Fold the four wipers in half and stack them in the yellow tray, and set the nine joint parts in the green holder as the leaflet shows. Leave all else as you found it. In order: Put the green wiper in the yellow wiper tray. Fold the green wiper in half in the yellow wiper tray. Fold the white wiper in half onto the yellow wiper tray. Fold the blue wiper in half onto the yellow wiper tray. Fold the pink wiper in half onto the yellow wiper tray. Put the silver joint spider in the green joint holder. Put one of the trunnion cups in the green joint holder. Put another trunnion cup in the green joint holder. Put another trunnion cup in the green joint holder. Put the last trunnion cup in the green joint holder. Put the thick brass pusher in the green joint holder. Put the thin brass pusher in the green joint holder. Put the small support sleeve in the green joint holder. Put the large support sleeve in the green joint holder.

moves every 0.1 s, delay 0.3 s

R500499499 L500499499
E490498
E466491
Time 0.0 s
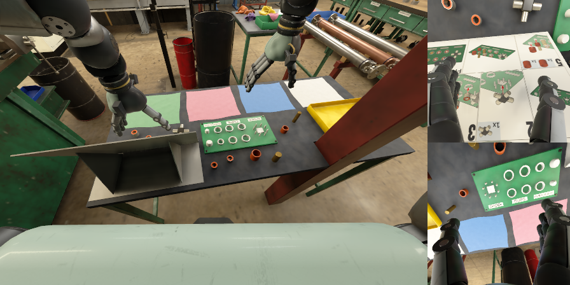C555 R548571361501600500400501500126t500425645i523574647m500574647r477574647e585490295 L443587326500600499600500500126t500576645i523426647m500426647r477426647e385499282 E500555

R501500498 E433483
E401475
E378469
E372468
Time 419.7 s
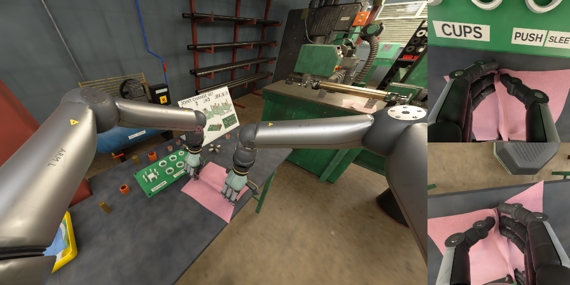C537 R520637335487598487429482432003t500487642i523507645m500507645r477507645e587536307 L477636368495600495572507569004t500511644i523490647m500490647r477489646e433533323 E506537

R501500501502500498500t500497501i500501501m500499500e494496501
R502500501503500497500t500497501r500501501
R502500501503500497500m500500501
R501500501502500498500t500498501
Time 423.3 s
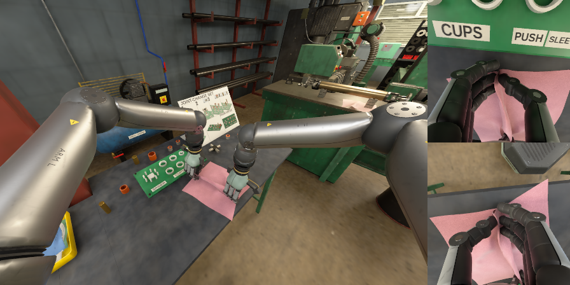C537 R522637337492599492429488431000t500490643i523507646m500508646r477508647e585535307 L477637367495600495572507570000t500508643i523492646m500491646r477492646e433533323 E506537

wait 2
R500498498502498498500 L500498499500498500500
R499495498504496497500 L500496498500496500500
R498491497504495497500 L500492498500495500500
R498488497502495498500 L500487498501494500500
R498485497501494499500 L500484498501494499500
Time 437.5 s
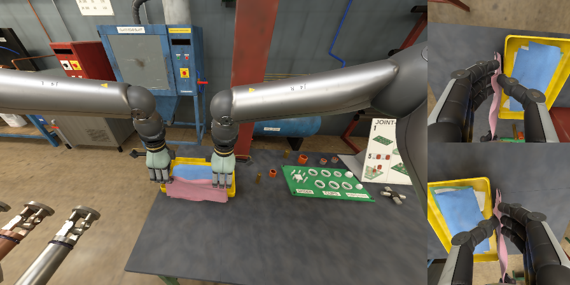C537 R507609336500600500491500400000t500492644i523508647m500510646r477508647e570513303 L454608340500600500510500600000t500505642i523492646m500489647r477492646e397513301 E506537

R503506516499500501500 L503506516499500500500
R503506516 L503506516
R502507516499500500500 L502507516499500501500
R502507516499500500500 L502507516
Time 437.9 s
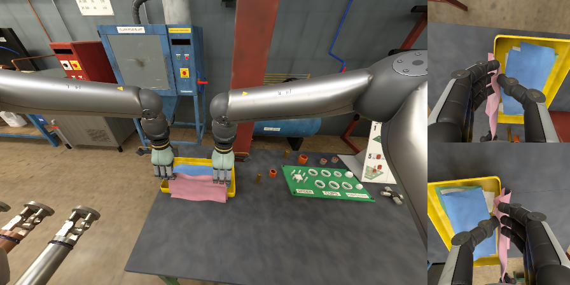C537 R508612342500600499491499400000t500492644i523508647m500510646r477508647e568516304 L455612346500600498509502600000t500505642i523492646m500489647r477492646e400514304 E506537

R502508515 L502507515499500500500
R502508515499500500500 L502508515499500500500e512512512
R502508515499500500500 L502508515499500500500e511516513
R502508515499500501500 L502509515499500500500e513515513
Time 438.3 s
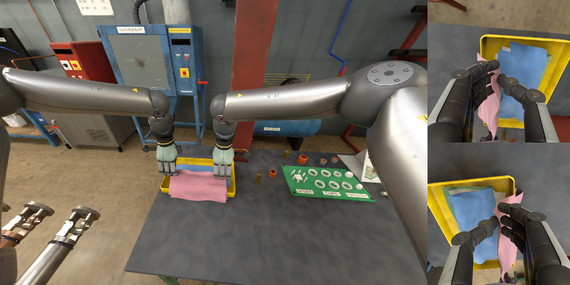C537 R509616350500600496491496400000t500492644i523508647m500510646r477508647e563520306 L455615355500600496509504600000t500505642i523492646m500489647r477492646e407517309 E506537

R502509516499500501500 L502509515499500500500
R502509515499500500500 L503509515499500500500
R503509515499500500500 L503509515499500500500
R502509515498500500500 L502509515498500501500
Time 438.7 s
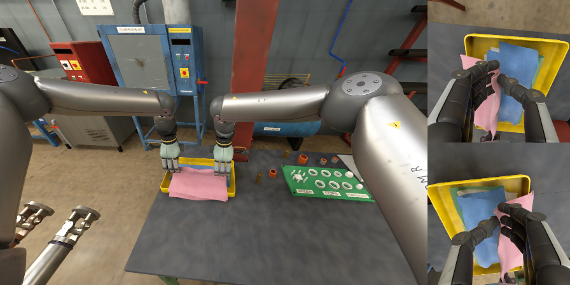C537 R510620358499600494491494401000t500492644i523508647m500510646r477508647e558524308 L456619362500600494509506599000t500505642i523492646m500489647r477492646e412522314 E506537

R502509515498500500500 L502508514498500501500
R502509515498500500500 L502509515
R503508514 L502508515499500500500
R502507513 L502507513
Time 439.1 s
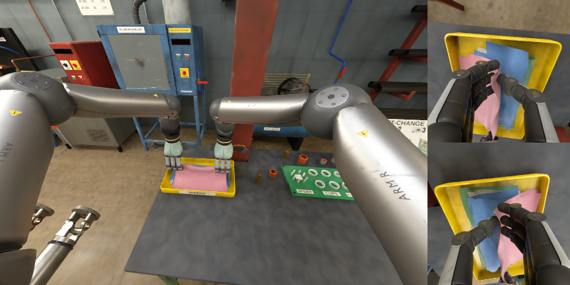C537 R510624365499600491491491401000t500492644i523508647m500510646r477508647e550530310 L457624369499600491509509599000t500505642i523492646m500489647r477492646e419526318 E506537

R502506512500500500500 L502506512499500500500
R502505509 L502505508
R501503506500500501500 L502503506
R501501502
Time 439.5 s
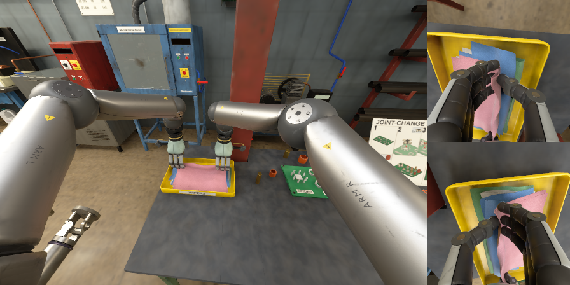C537 R511628371499599489491489401000t500492644i523508647m500510646r477508647e544535310 L457627375499599489509511599000t500505642i523492646m500489647r477492646e425529320 E506537

R501499499500500500500 L501499500
hold
hold
hold
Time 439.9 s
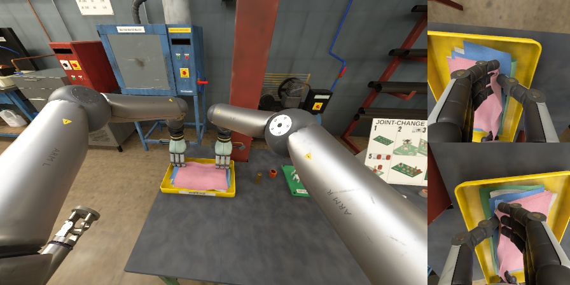C537 R511629374499599489491489401000t500492644i523508647m500510646r477508647e538540310 L458629378499599488509512599000t500505642i523492646m500489647r477492646e429531321 E506537

hold
R502500497
hold
R502499497
hold
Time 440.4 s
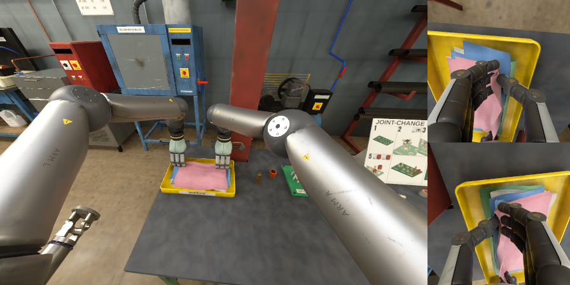C537 R511630374499599488491488401000t500492644i523508647m500510646r477508647e538540310 L458629379499599489509512599000t500505642i523492646m500489647r477492646e429531321 E506537

hold
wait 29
R501499498501500500500t500493502i500504500m500502501r500503500 Lt500509503i500496500m500499499r500496500
R500499499502500500500t500488502i500508500m500506501r500507500 L501499499502500500500t500515503i500493500m500495499r500493500
R500499499503500500500t500483501i500510500m500511500r500510499 L501499500504500500500t500520503i500490500m500490499r500489500
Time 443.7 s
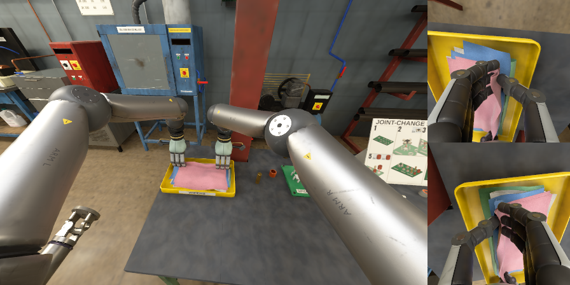C537 R511630374499599488491488401000t500492644i523508647m500510646r477508647e539539310 L458629379499599489509511599000t500505642i523492646m500489647r477492646e429531321 E506537

R500499499503500500500t500489501i500508500m500509500r500508500 L500498501505500500500t500513501i500492500m500491500
R501499500503500500500t500495500i500505500m500505500 L501498502506500500500t500505500m500495500e490504499
R502499501503500500500 L501497504508500499500
R502498502t500501500 L501497505508500499500
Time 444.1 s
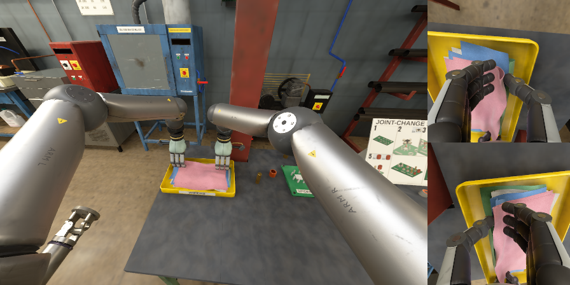C537 R511630374499600492491491401018t500481645i523515646m500516647r477515646e540538310 L458629379499600492509508599018t500519645i523485646m500484646r477485646e427531321 E506537

R501497501502500500500r500501500 L501496505508500499500t500499500i500499500
R501497500502500500500 L501496504507500499500t500499500
R502496500502500500500 L502495504506500500500
hold
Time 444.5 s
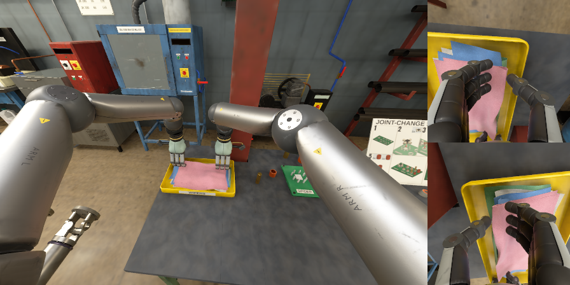C537 R511629376499600495491495401023t500479645i523519646m500519647r477518647e542537310 L458628382500600503509497600024t500522645i523482646m500481646r477481646e421531320 E506537

L502498500501500500500
L501499499
hold
hold
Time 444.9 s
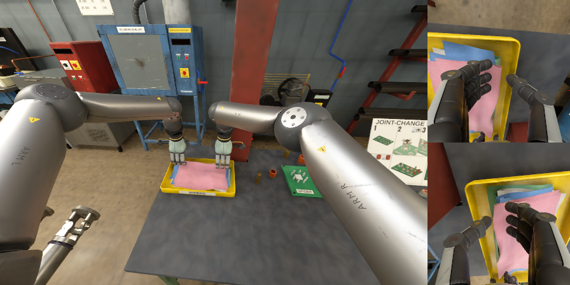C537 R511628377500600497491497400022t500479645i523519646m500519647r477519647e543536310 L458627384501600510509490599023t500521645i523481646m500481646r477481646e418530319 E506537

hold
R501489494501500500500t500497500i500503500m500503500r500503500 L500490496499500500500
R501479491t500493500i500507500m500506500r500507500 L500480494498500500500
R502470486502500500500t500490500i500510500m500509500r500510500 L499471490497500500500
R502467482502501500500t500488500i500512500m500511500r500511500 L498468486496500501500
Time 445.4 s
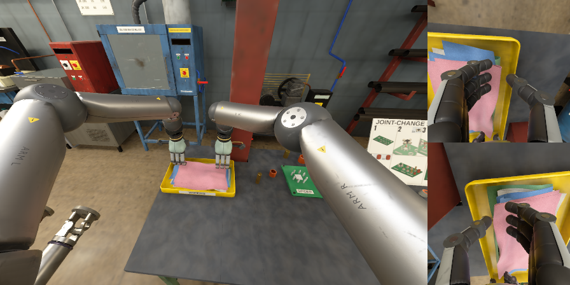C537 R511628377500600497491497400022t500479645i523519646m500519647r477519647e543536310 L458627384501599510509490599023t500521645i523481646m500481646r477481646e417530319 E506537

R505471481501507500500t500488500i500512500m500512500r500512500 L496472482497500501500
R508478481500513500500t500487500i500512500m500512500r500512500 L494478480498500500500
R512482480500515500500t500487500i500512500m500512500r500512500 L491481477498500500500
R516484479500515500500t500487500i500512500m500512500r500512500 L490483475
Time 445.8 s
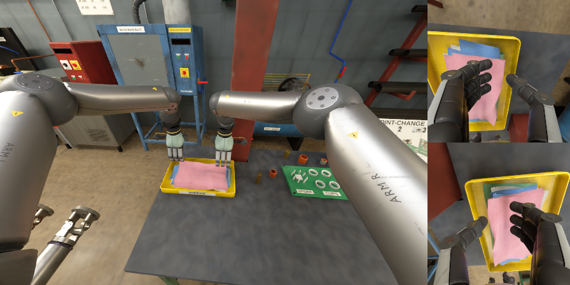C537 R511615371500600500489500401042t500470645i523529647m500529647r477530647e553524308 L457615379501600505510495599023t500521645i523481646m500481646r477481646e415522315 E506537

R521485478499516500500t500487500i500512500m500512500r500512500e528488493 L489485472498500500500
R524486478499516500500t500487500i500512500m500512500r500512500e526484490 L488486471
R525489479499516500500t500487500i500512500m500512500r500512500e526485489 L488488471498500501500
R524492480500515500500t500488500i500511500m500511500r500511500e526491490 L488491471
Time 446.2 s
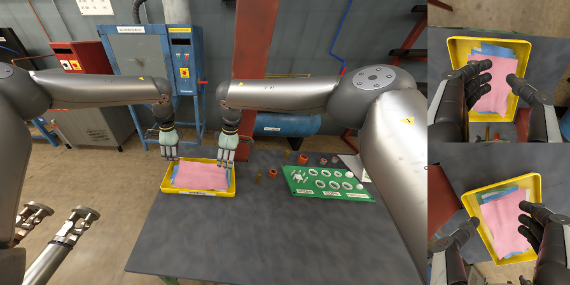C537 R516609364500600501470501405067t500457645i523542647m500541647r477542647e563519306 L453608370501600504510496599023t500521645i523481646m500481646r477481646e409519311 E506537

R523494482500515500500t500491499 L489493474498500500500e486492486
R523495483499516500500t500495499r500504499 L490494476e488489485
R523495484499516500500e521495491 L491495477e488492486
R522496483500515500500e519492488 L490497477
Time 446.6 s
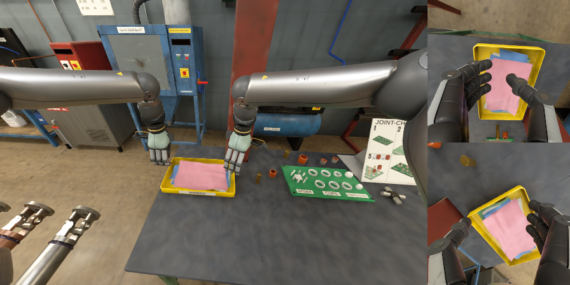C537 R527604354500600501446501416098t500442646i523557647m500557647r477557647e579513300 L447603357500600501509499600023t500521645i523481646m500481646r477481646e397515303 E506537

R522496484500515500500e519494489 L490497477
R521496485499516500500 L491497478
R522497485499516500500 L491497479
R523498485500515500500 L491497479
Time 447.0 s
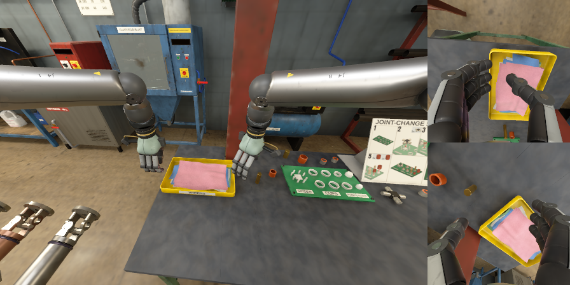C537 R536602347500600501427501431103t500439645i523559647m500559647r477560646e589510295 L442602347500600500509500600023t500521645i523481646m500481646r477481646e390513296 E506537

R523497486500515500500e517497487 L491497480
R522497486500516500500e514492485 L492497480
R522497486500516500500e515495486 L491498480
R523498487500515500500 L491498480
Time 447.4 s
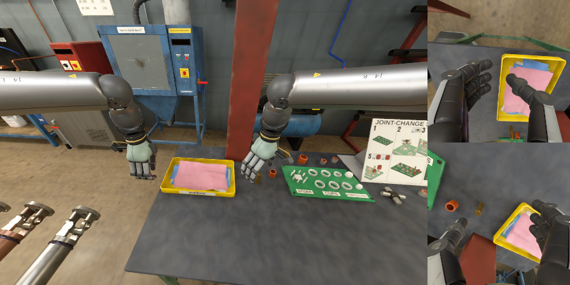C537 R545601342500600500415500448103t500439645i523559647m500559647r477560646e597511291 L439601339500600500509500600023t500521645i523481646m500481646r477481646e385514291 E506537

R524499488499515500500 L492498481e492498487
R525499488499516500500 L492498482e494494485
R524498489500516500500 L492498482e492498486
R523498489500515499500 L492498482
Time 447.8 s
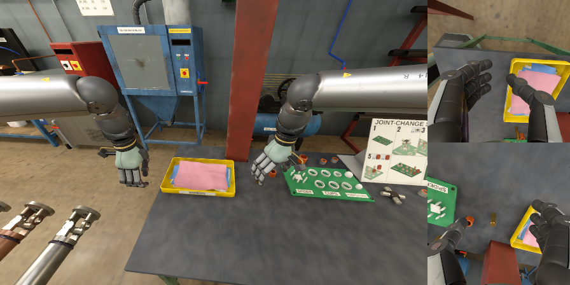C537 R555600336500600501404500472103t500439645i523559647m500559647r477560646e607509283 L434601330501600500510500600023t500521645i523481646m500481646r477481646e378516284 E506537

R522499491500514499500 L492499484
R519499492500512500500 L494499488
R516499494500510500500 L495499490
R512500496500507500500 L497499493
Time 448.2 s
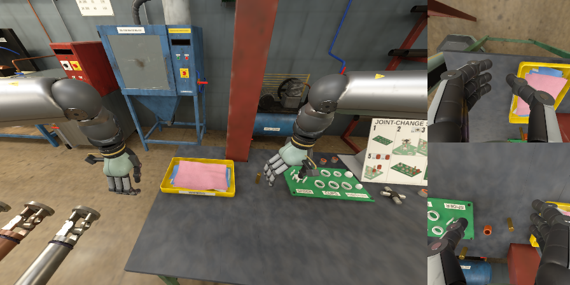C537 R566600332500600500400500495103t500439645i523559647m500559647r477560646e614511277 L431600323500600500510500600023t500521645i523481646m500481646r477481646e373517278 E506537

R507500497 L498500495
hold
L500499499
hold
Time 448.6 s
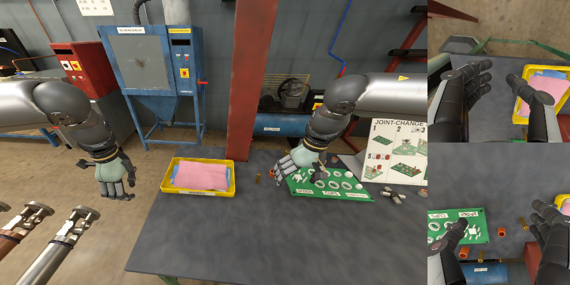C537 R571600330500600500400500508103t500439645i523559647m500559647r477560646e618513274 L429600320501600500510500600023t500521645i523481646m500481646r477481646e371518276 E506537

R500499499
hold
R499499500
R499499500
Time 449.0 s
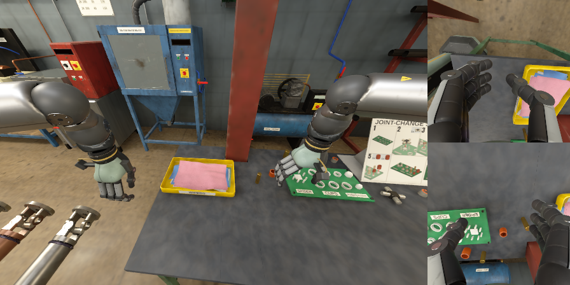C537 R572600330500600500400500509103t500439645i523559647m500559647r477560646e618513274 L429600319500600500510500600023t500521645i523481646m500481646r477481646e371518276 E506537

hold
R500499499
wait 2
B500498500
B501492500
B503484500
B504476501
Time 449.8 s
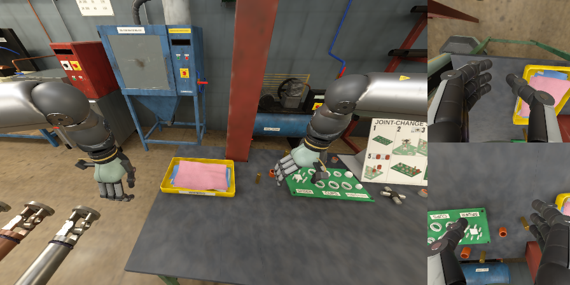C537 R572600330500600500400500509103t500439645i523559647m500559647r477560646e618513274 L429600319500600500510500600023t500521645i523481646m500481646r477481646e371518276 E506537

B505468501
B506460500
B507453500
B508447501
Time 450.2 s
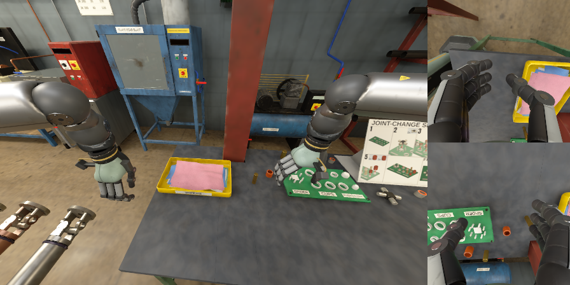C537 R572600330500600500400500509103t500439645i523559647m500559647r477560646e619513274 L429600319501600500510500600023t500521645i523481646m500481646r477481646e372518276 E506537

B509442501
B509438501
B510435501
B510433501
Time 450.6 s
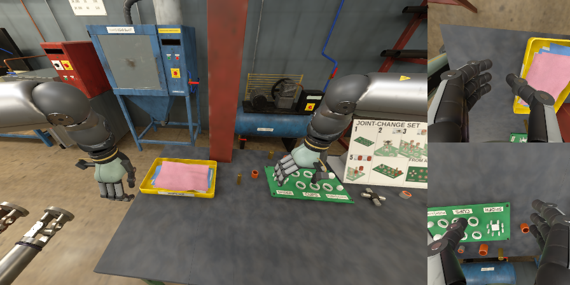C537 R572600330500600500400500509103t500439645i523559647m500559647r477560646e622513274 L429600319500600500510500600023t500521645i523481646m500481646r477481646e375518276 E506537

B510432501
B511430501
B511431501
B510432501
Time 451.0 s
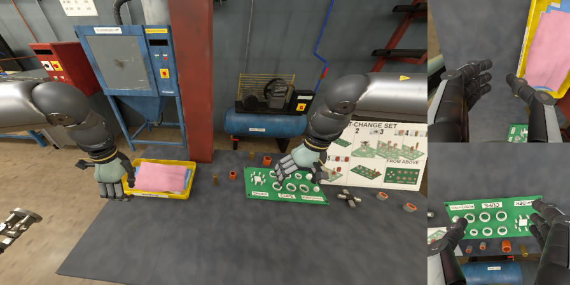C537 R572600330500600500400500509103t500439645i523559647m500559647r477560646e622513274 L429600319500600500510500600023t500521645i523481646m500481646r477481646e375518276 E506537

B509436501
B509441501
B508446501
B508451501
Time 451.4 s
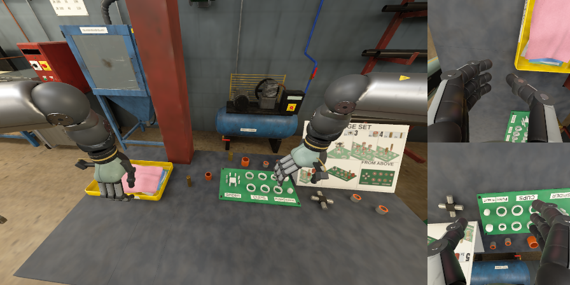C537 R571600330500600500400500509103t500439645i523559647m500559647r477560646e621513274 L428600319500600500510500600023t500521645i523481646m500481646r477481646e374518276 E506537

B507457501
B506463501
B504471500
B503479500
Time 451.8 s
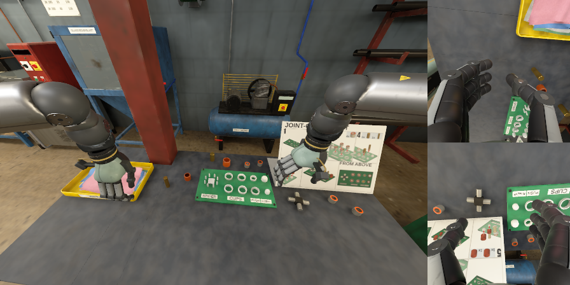C537 R571600330500600500400500509103t500439645i523559647m500559647r477560646e617513274 L428600319500600500510500600023t500521645i523481646m500481646r477481646e370518276 E506537

B502488500
hold
hold
hold
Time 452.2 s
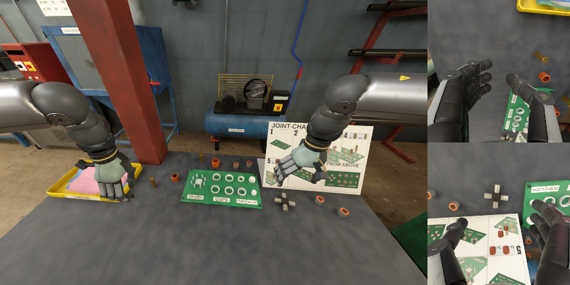C537 R571600330500600500400500509103t500439645i523559647m500559647r477560646e617513274 L428600319500600500510500600023t500521645i523481646m500481646r477481646e370518276 E506537

hold
hold
R502506499500502500500e498499502
R501513500500503500500e498502504
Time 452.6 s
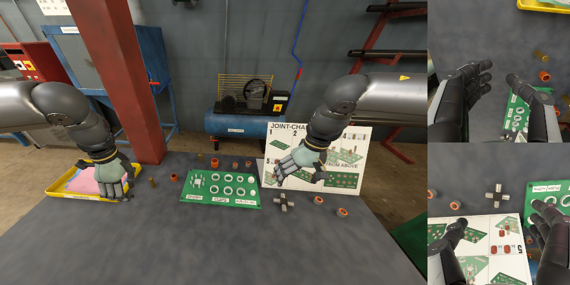C537 R572600330500600500400500509103t500439645i523559647m500559647r477560646e618513274 L429600319500600500510500600023t500521645i523481646m500481646r477481646e371518276 E506537

R500520500500505500500e501508506
R501526500500507500500e502513508
R502529500500507500500e502514509
R502530500500507500500e502515509
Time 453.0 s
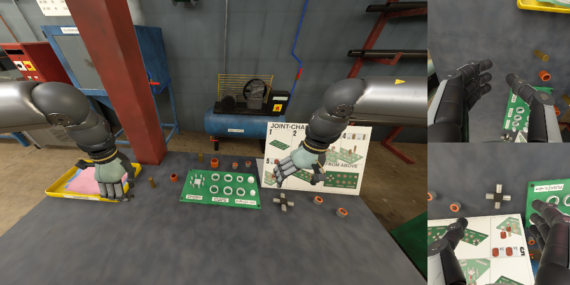C537 R572604330500600500401500512103t500439645i523559647m500559647r477560646e618514275 L429600319500600500510500600023t500521645i523481646m500481646r477481646e371518276 E506537

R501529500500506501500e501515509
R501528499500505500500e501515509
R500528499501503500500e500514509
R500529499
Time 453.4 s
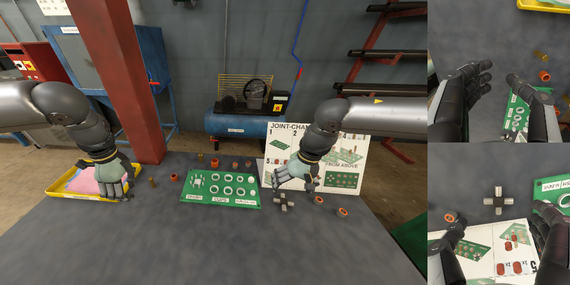C537 R572617331500600500403500523103t500439645i523559647m500559647r477560646e618520279 L429600319500600500510500600023t500521645i523481646m500481646r477481646e371518276 E506537

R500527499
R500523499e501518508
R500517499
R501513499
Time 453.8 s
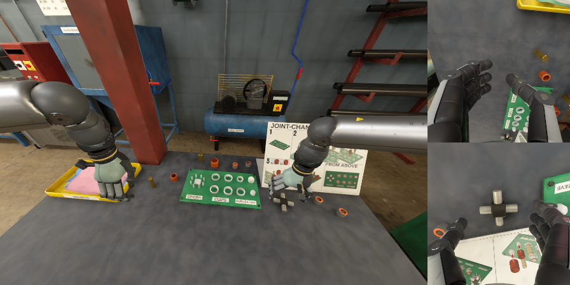C537 R572629331500600500404500526103t500439645i523559647m500559647r477560646e619526283 L429600319500600500510500600023t500521645i523481646m500481646r477481646e371518276 E506537

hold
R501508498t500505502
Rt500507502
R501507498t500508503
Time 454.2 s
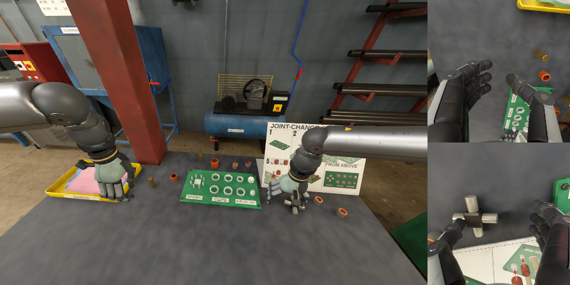C537 R572635331502600500404502526108t500434643i523559647m500559647r477560646e618530286 L429600320500600500510500600023t500521645i523481646m500481646r477481646e371519277 E506537

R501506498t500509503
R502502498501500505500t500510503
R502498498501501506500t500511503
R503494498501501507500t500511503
